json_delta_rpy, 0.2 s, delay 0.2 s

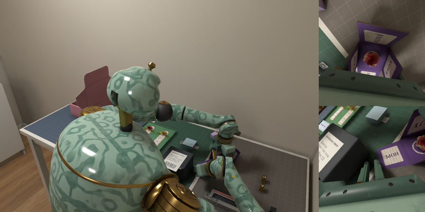R 446 -7 17, 14 69 -71, 94 -31 -12, 15. L 582 -26 12, 0 -1 -100, -31 -95 1, 81. Base. Camera -163 -506 779, 53 69 -49, 80 -61 1

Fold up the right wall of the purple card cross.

{"right": {"position": {"x": 4.5, "y": -1.2, "z": 0.0}}, "left": {"grip": 0.70}}
